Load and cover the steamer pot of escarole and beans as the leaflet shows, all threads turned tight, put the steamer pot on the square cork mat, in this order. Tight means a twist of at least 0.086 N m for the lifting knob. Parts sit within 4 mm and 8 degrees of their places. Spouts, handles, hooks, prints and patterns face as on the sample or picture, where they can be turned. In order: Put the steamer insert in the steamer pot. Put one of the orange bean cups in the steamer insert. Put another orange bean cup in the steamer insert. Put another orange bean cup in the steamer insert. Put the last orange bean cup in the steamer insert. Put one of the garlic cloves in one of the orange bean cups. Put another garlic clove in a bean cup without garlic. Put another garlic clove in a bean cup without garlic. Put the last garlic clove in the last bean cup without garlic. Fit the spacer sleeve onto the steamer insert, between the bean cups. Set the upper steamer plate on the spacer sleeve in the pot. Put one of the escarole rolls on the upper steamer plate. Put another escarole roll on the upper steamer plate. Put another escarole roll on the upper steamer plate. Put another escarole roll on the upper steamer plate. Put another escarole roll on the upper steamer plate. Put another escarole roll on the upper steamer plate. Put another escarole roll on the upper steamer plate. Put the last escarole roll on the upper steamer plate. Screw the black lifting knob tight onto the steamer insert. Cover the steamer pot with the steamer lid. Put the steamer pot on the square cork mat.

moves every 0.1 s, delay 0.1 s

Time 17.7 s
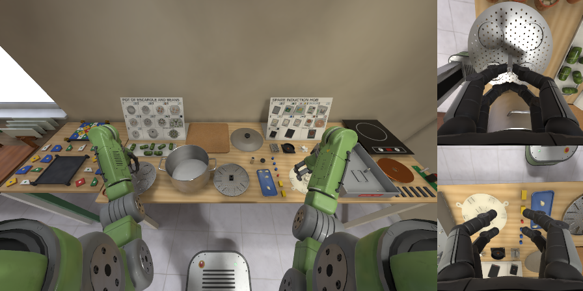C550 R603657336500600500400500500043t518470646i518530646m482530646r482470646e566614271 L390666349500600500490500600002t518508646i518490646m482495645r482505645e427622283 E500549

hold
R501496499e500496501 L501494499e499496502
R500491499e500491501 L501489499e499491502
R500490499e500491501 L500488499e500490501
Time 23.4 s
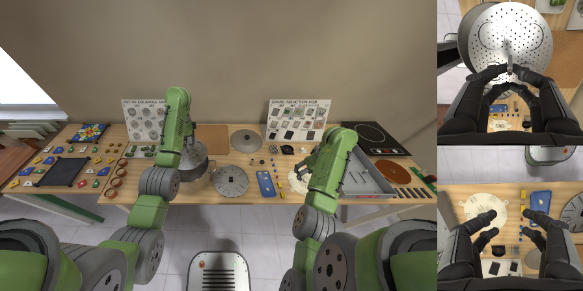C550 R603657335500600500400500500043t518470646i518530646m482530646r482470646e565614270 L462640369500600501500499600002t518508646i518490646m482495645r482505645e455606295 E500549

L498503481
L499508487
L499514492499501500500
L499519496
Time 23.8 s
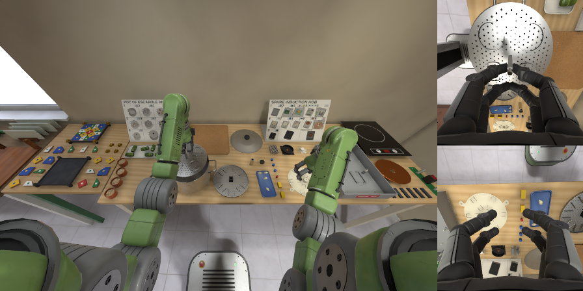C550 R603657336500600500400500500043t518470646i518530646m482530646r482470646e565614271 L462643363500600500501500600002t518508646i518490646m482495645r482505645e455609290 E500549

L499523498
L500525499
L499524498
L499524498
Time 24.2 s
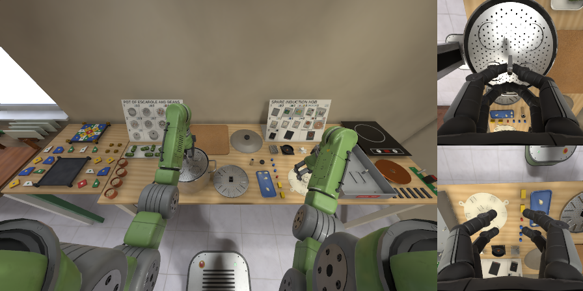C550 R603657336500600500400500500043t518470646i518530646m482530646r482470646e565614271 L462654362500600500501500600002t518508646i518490646m482495645r482505645e455618289 E500549

L499523498
L500519499
L500515499
L500510499
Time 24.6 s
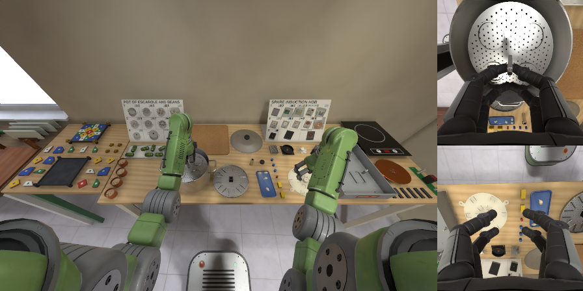C550 R603657336500600500400500500043t518470646i518530646m482530646r482470646e565614271 L462664362500600500501500600002t518508646i518490646m482495645r482505645e455624288 E500549

L499505498
L499501498
hold
hold
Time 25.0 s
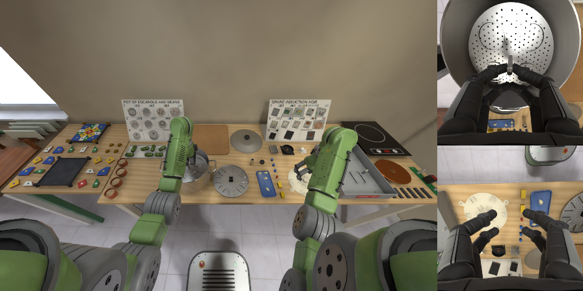C550 R603657336500600500400500500043t518470646i518530646m482530646r482470646e565614271 L462667362500600500501500600002t518508646i518490646m482495645r482505645e455626288 E500549

hold
L500502499
L500507499
L500513499501499500500
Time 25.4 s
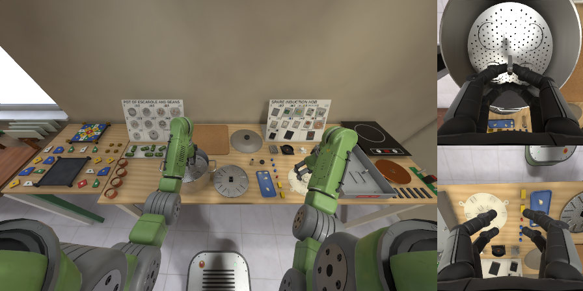C550 R603657336500600500400500500043t518470646i518530646m482530646r482470646e565614271 L462668362500600500501500600002t518508646i518490646m482495645r482505645e455626288 E500549

L500516499
L500516499
L500515499
L500512499
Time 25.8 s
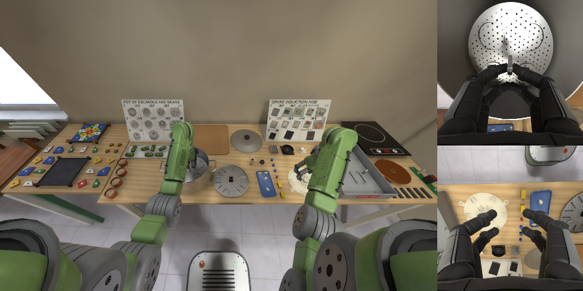C550 R603657336500600500400500500043t518470646i518530646m482530646r482470646e565614271 L462676362500600500500500600002t518508646i518490646m482495645r482505645e455630287 E500549

L500509499
L500507498
L500505498
L499502499
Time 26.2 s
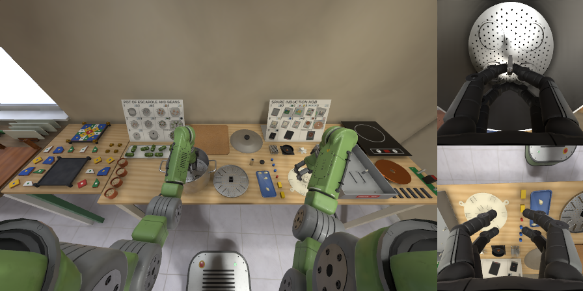C550 R603657336500600500400500500043t518470646i518530646m482530646r482470646e565614271 L463680362500600500500500600002t518508646i518490646m482495645r482505645e455632286 E500549

L499500499
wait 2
Lt500477487i500535478m500530480r500470480
Lt500492497i500513495m500511495r500489495
Lt500501500i500499500m500499500r500501500
Lt500501500
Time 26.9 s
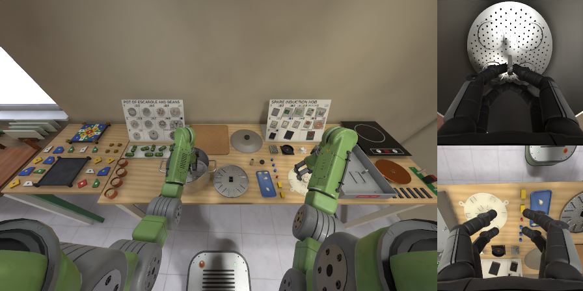C550 R603657336500600500400500500043t518470646i518530646m482530646r482470646e565614271 L462680362500600501500499600006t518510647i518489647m482494646r482506646e455632286 E500549

Lt500501499i500499499m500499499r500501499
Lt500501499i500498499m500499499r500501499
Lt500505499i500495499m500494500r500506500
Lt500510500i500491500m500489501r500511501
Lt500508500i500493500m500489501r500511501
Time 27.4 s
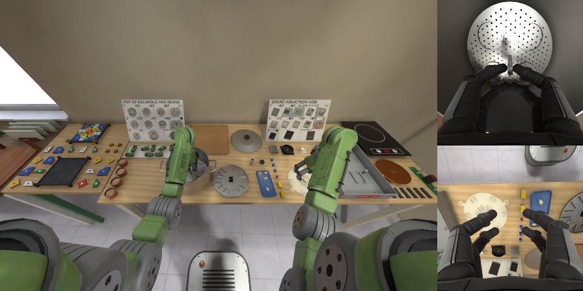C550 R603657336500600500400500500043t518470646i518530646m482530646r482470646e565614271 L462680362500600501500499600012t518514646i518486646m482490645r482510645e455632286 E500549

Lm500492501r500508501
Lt500501501
L499495499
L499490499
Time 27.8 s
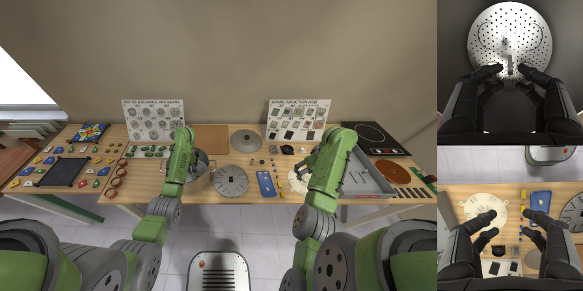C550 R603657336500600500400500500043t518470646i518530646m482530646r482470646e565614271 L462680362500600501500499600025t518520647i518480646m482481646r482519646e455632286 E500549

L500487499
L500487498
L499492498
L499497499
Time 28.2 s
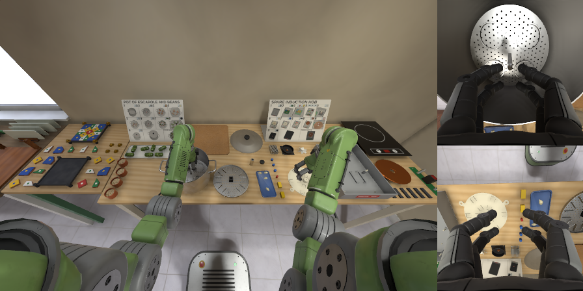C550 R603657336500600500400500500043t518470646i518530646m482530646r482470646e565614271 L462675362500600501500499600025t518520647i518480646m482481646r482519646e455630287 E500549

hold
hold
hold
L499492499
L499484499t500502499i500498500m500496500r500504500
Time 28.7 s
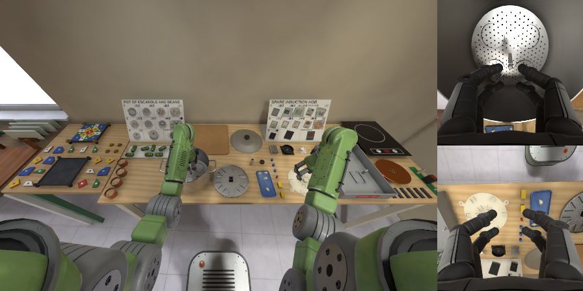C550 R603657336500600500400500500043t518470646i518530646m482530646r482470646e565614271 L463674362500600501501499600025t518520647i518480646m482481646r482519646e455629287 E500549

L499476499t500508499i500492500m500491500r500509500
L498472498t500513499i500487500m500486500r500514500
L491478497500497499500t500513500i500487500m500487500r500513500
L483488495500493499500
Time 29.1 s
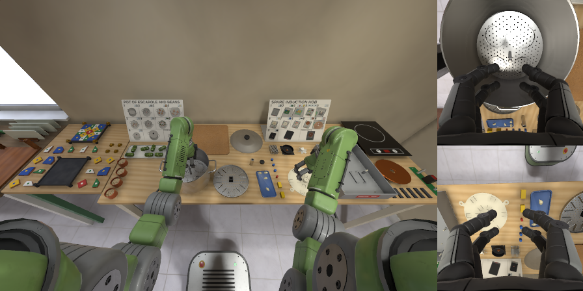C550 R603657336500600500400500500043t518470646i518530646m482530646r482470646e565614271 L460663362500600501497499600050t518533646i518468646m482468646r482532646e454625288 E500549

L470496492499487500500
L457499490499482500500
L450499488500479500500
L447500487500478500500
